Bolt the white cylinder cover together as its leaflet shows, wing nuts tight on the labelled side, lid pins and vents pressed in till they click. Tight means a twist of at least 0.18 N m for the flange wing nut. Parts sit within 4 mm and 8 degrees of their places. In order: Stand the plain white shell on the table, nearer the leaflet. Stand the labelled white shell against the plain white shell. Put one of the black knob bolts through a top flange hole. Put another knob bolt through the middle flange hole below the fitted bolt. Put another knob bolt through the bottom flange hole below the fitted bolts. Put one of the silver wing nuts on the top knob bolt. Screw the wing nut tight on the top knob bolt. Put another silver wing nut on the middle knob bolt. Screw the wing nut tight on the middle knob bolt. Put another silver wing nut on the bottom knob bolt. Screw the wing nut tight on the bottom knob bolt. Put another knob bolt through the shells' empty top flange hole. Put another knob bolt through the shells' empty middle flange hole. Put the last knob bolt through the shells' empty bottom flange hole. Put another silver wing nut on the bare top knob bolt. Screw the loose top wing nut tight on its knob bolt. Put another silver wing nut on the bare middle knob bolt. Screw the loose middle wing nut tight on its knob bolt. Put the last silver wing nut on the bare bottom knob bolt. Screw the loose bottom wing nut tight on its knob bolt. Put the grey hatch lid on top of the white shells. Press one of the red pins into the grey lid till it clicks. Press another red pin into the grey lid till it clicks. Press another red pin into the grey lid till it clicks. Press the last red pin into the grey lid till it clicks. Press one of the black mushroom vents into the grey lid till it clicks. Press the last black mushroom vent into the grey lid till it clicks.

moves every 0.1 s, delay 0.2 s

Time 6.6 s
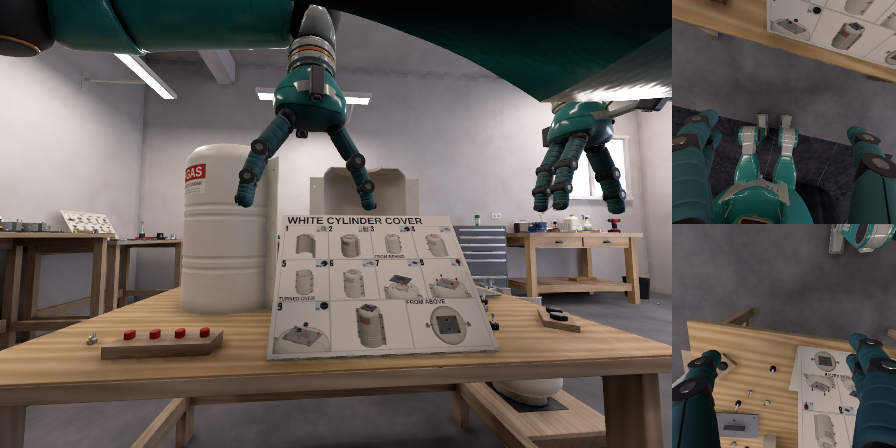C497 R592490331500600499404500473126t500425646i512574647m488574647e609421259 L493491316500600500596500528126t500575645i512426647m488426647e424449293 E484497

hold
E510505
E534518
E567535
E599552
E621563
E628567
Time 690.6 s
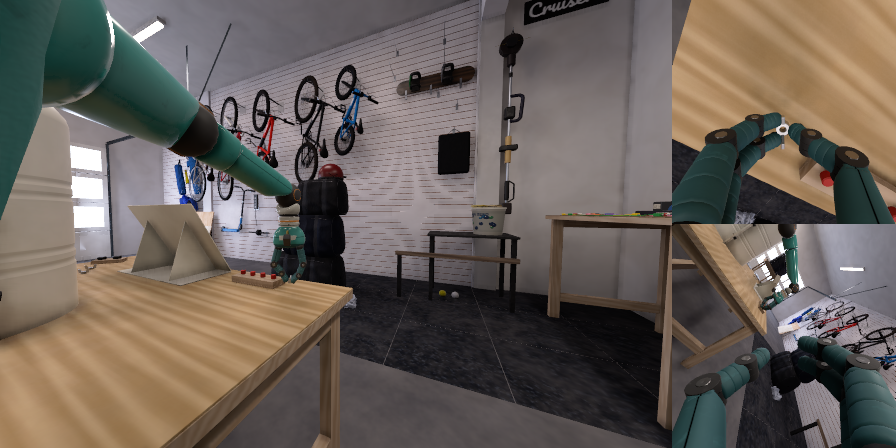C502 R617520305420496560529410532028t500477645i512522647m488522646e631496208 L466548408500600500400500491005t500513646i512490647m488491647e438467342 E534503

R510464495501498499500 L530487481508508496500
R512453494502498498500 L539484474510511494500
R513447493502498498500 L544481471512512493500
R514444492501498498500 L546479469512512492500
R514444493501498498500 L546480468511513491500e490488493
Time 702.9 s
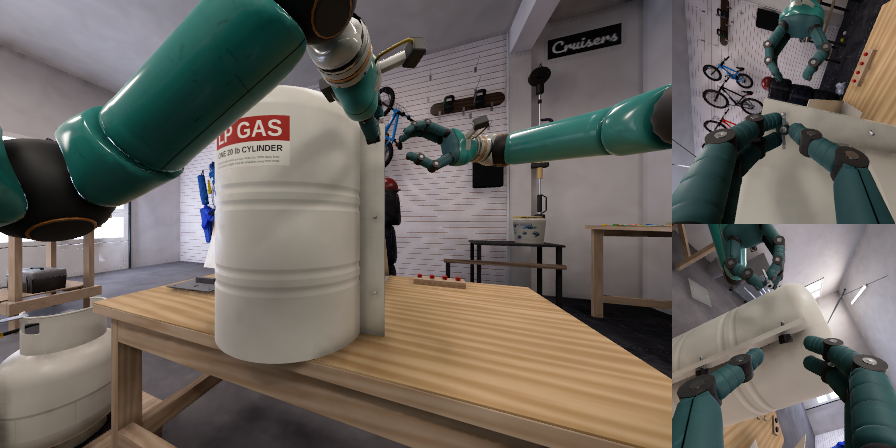C500 R539460372402500483493407536040t500471645i512528647m488528646e602471308 L516459346534503594515599492005t500513646i512490647m488492647e431495301 E491500

hold
hold
hold
R497501500t500501500i500499500
R493502500t500509498i500493499m500494499
R488503500500499500500t500503500i500496500m500497500
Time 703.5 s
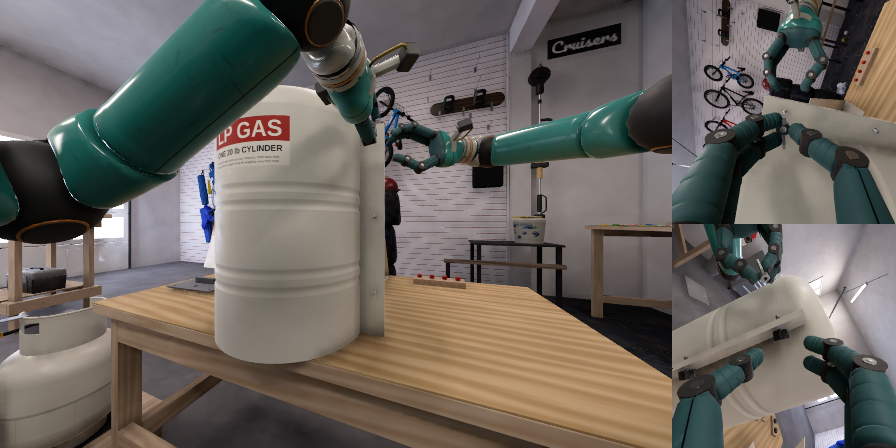C500 R534459374401500483493407536040t500471645i512528647m488528646e599471310 L515459347535502594515599492005t500513646i512490647m488492647e430495301 E491500

R484503500t500507499i500494499m500494499
R483502500500499500500t500516494i500486496m500486496
R485501499t500499501i500501501m500500501
R489500498i500505501
R493500498m500507502
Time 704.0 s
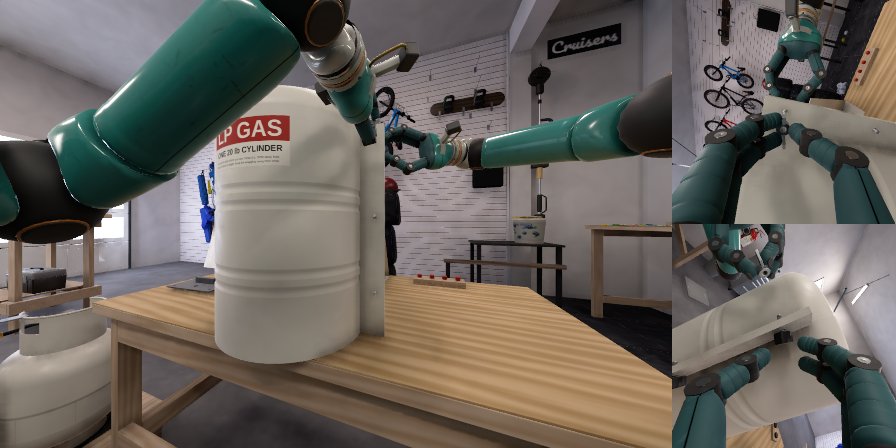C500 R528461374402500482493407536021t500482643i512519645m488520645e597472311 L515459347535502594515599492005t500513646i512490647m488492647e430495301 E491500

Rt500496501
hold
R500500500
hold
Rt500504500i500496500m500496500
Rt500505500m500495500
Rt500505500i500496500m500495500
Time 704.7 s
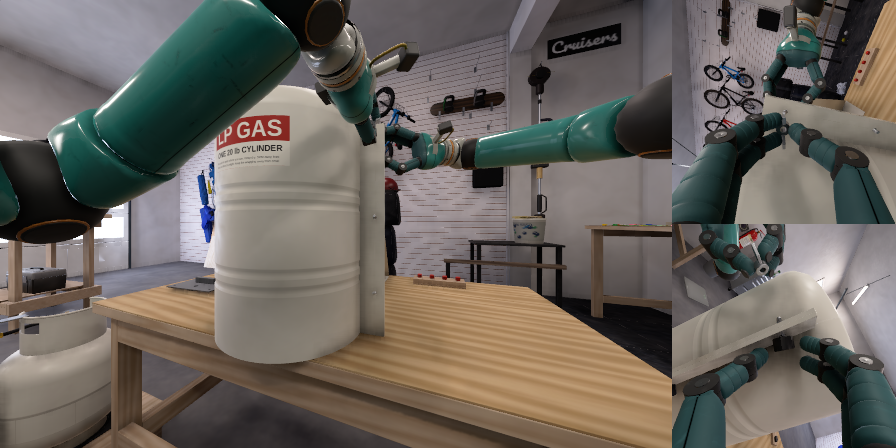C500 R524461373402500481493407536031t500475645i512524646m488524647e597472312 L515459347535502594515599492005t500513646i512490647m488492647e430495301 E491500

Rt500505500i500496500m500495500
Rt500505500i500496500m500495500
Rt500505500i500496500m500495500
Rt500505500i500496500m500495500
Rt500499500i500501500m500495500
